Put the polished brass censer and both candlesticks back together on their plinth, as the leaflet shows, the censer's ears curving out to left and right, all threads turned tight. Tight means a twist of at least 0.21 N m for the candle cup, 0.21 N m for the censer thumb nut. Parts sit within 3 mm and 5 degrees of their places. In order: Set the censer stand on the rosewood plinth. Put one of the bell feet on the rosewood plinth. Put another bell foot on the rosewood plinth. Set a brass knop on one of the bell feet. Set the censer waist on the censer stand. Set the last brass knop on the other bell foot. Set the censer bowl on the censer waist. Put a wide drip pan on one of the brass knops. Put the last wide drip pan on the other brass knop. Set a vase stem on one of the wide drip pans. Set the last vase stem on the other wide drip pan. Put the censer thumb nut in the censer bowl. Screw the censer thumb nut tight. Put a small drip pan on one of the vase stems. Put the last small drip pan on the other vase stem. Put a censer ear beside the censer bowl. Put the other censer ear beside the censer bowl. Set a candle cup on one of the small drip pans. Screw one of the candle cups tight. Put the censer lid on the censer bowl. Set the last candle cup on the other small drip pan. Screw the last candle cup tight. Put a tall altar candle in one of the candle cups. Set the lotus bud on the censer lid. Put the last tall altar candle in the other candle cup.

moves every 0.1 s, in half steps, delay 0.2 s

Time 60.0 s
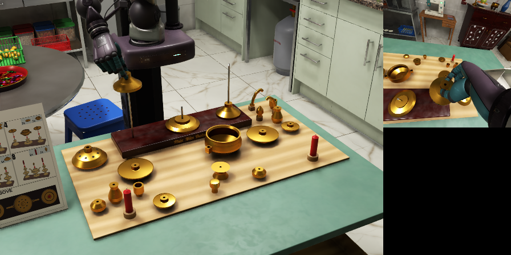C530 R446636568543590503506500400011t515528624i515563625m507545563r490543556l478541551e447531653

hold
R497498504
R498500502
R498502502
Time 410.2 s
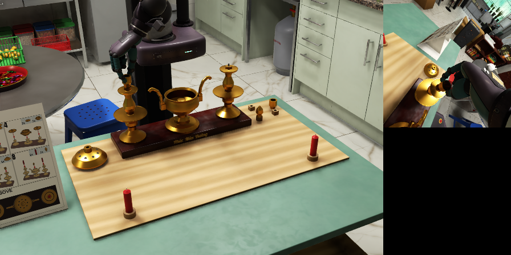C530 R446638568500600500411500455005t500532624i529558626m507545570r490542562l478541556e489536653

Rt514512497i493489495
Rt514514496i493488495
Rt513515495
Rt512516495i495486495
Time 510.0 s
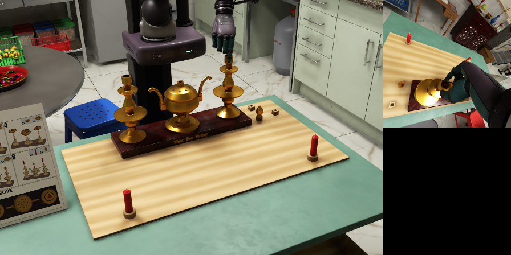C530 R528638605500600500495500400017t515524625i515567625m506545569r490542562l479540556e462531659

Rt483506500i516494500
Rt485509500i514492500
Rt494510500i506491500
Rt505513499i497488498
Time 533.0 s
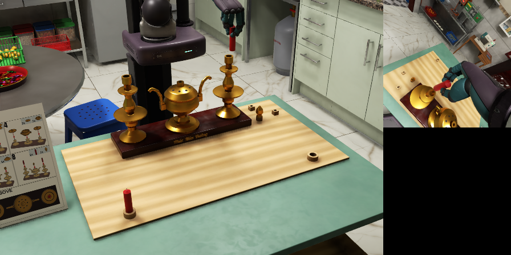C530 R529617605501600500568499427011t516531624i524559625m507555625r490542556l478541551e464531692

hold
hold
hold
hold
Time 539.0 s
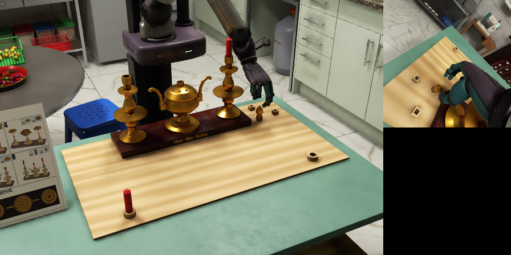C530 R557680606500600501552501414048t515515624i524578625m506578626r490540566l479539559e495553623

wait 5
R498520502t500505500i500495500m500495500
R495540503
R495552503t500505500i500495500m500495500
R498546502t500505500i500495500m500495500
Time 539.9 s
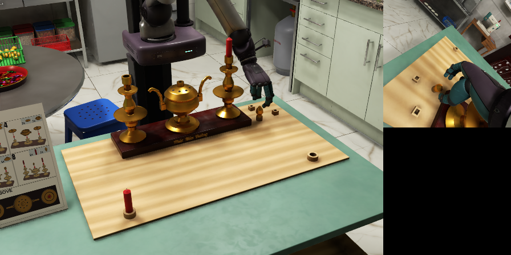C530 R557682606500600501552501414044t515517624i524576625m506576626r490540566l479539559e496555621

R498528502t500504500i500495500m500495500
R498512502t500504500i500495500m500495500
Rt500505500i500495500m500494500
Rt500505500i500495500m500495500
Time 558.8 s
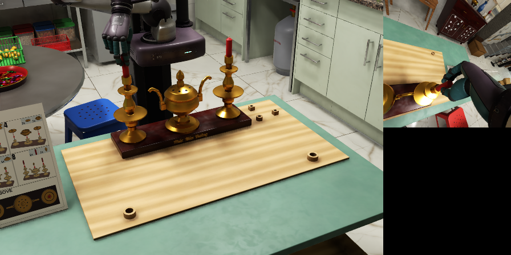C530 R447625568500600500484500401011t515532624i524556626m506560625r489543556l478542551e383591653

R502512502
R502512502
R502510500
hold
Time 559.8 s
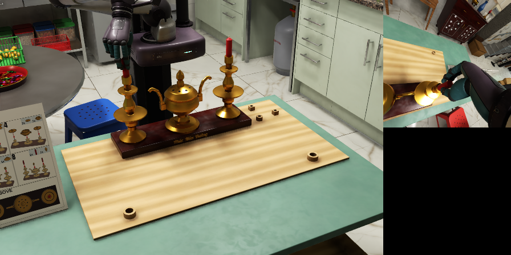C530 R447627568500600500484500401011t516532624i524556626m506560625r489543556l478542551e382593652

R500484500
R500470502
R500460502
R502460502t501518495m500490496
R502472502
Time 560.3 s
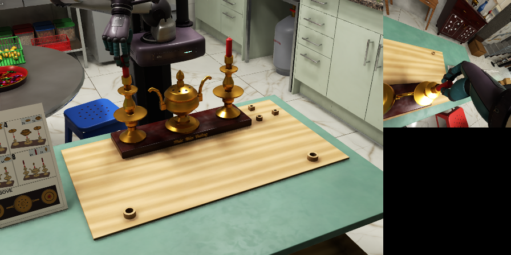C530 R447623568500600500484500401011t516532624i524556626m506560625r489543556l478542551e383591653

hold
hold
hold
hold
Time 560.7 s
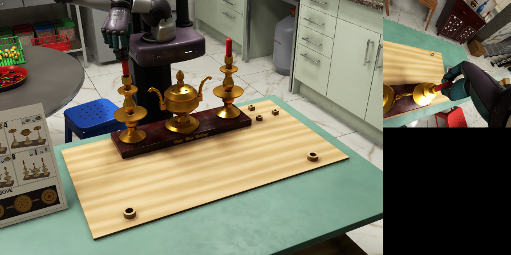C530 R447620568500600500484500401011t515532625i524556625m506560625r489543556l478542551e384589653

R500504500499500504500
R500506500499500508500
R500510500499500508500e501500494
R502510500
R502512500
R502512502
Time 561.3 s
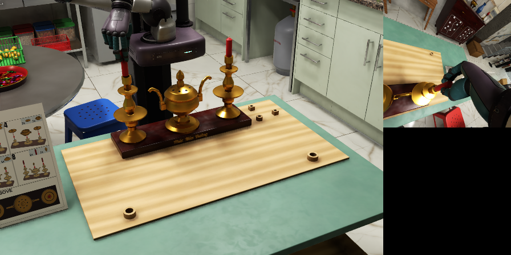C530 R446621568496600500484499401011t515532625i524556625m506560625r489543556l478542551e384589652

R502498502
R500498502
hold
hold
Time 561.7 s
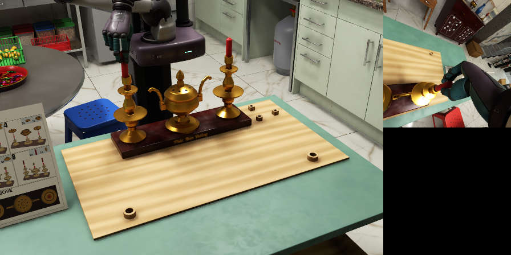C530 R447622568496600499484499401011t515532625i524556625m506560625r489543556l478542551e384589652

hold
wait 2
R502492500
R502488500
R502488502
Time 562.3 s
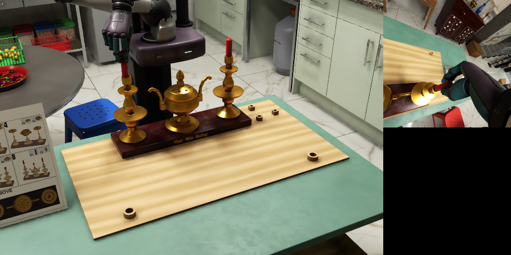C530 R446622568496600500484499401011t515532625i524556625m506560625r489543556l478542551e384589652

hold
R500496502
hold
Rt502519493m500490495
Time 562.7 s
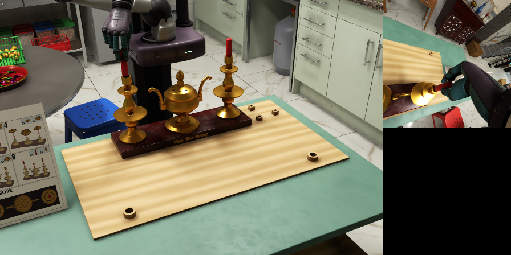C530 R446620568496600500484499401011t515532625i524556625m506560625r489543556l478542551e384588652

hold
R506502503
R509504506
R509506506
R505508505
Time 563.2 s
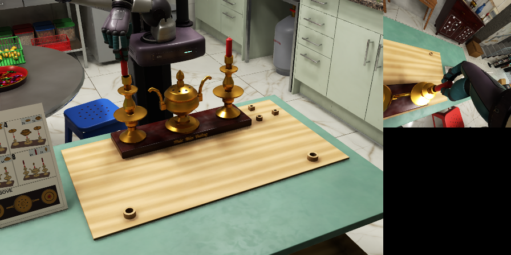C530 R447621568496600500484499401011t515532625i524556625m506560625r489543556l478542551e384588652

R502510502
R502512502
R502514502
R502514502
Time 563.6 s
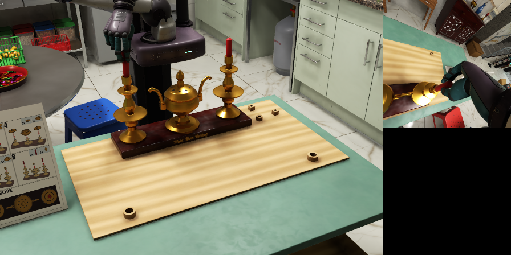C530 R447622568496600499484499401011t515532625i524556625m506560625r489543556l478542551e384588652

R500512502
R500512502
R502512502e497512495
R502512502
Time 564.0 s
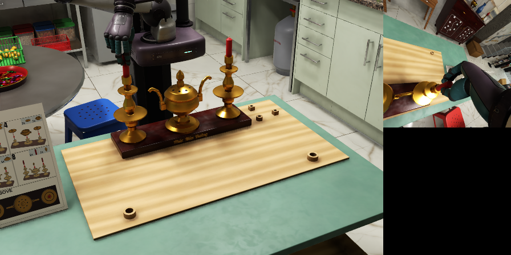C530 R447625568496600499484499401011t515532625i524556625m506560625r489543556l478542551e384589652

R502512502
R502512502
R502508502
hold
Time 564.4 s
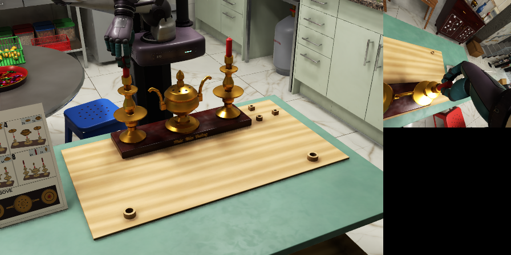C530 R447627568496600499484499401011t515532625i524556625m506560625r489543556l478542551e383591652

hold
Rt502512496i498494498m500493497
R502500502500502500500t500503499i500499499m500498499
R502480502t500499500i500502500m500502500
R502454502t500497500i500504500m500504500
R503422509t500494500i501509500m500506500r500500501l500500501e511468504
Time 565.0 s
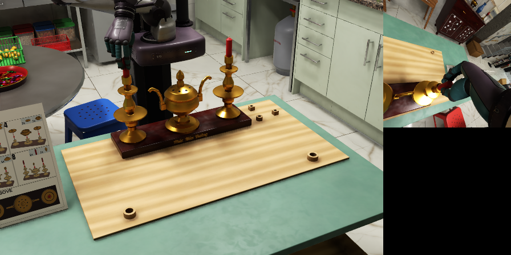C530 R447627568496600499483499401012t515531624i524556625m506560625r489543556l478542551e383590652

R504406521t500481500i500520500m500517500r500498504l501498503e513464508
R508406546t500479500i499524500m500521500r500499503l501498506e508466522
R512418571t500485500i499519500r500498506l500499503e504470535
R515432590l501498503e500478545
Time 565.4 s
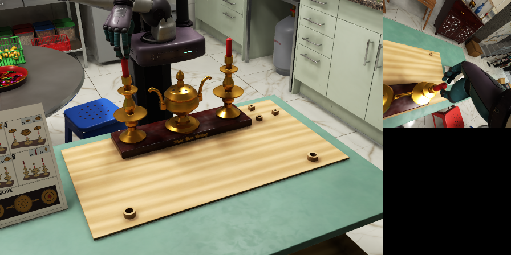C530 R448614570496600499483499401036t515520625i525570626m506572625r490542558l478541553e385584654

R514444592i500503500r500500504l501498503
R513456577r500501503
R508470556r500500502
R505484531r500500502l500500501
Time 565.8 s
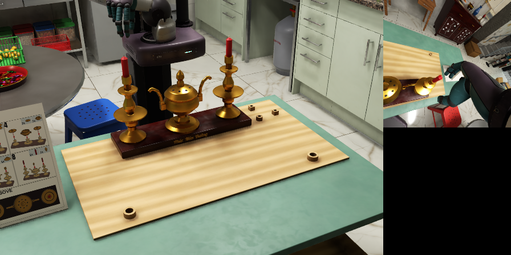C530 R450602585496600499483498401060t515509625i524584626m506584625r490541563l479539557e385581662

Rl500501501
Rr500500501
hold
hold
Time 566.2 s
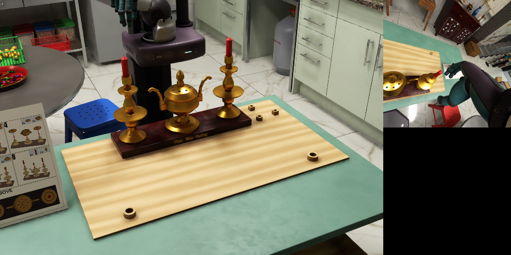C530 R451599591496600499483498401060t515509625i524585626m506585625r490541565l478539559e385580664

hold
hold
hold
hold
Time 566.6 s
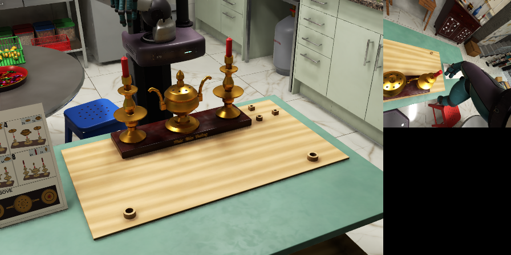C530 R451599591496600499483499401060t515509625i524585626m506585625r490541566l478539559e385580663

hold
hold
hold
hold
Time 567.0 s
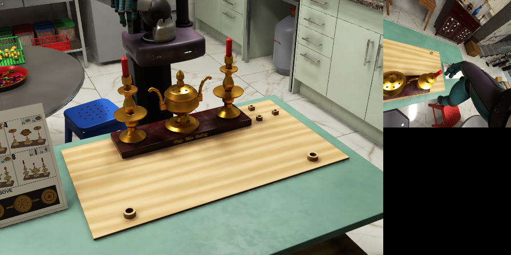C530 R451599591496600499483499401060t515509625i524585626m506585625r490541566l478539559e385580663

done
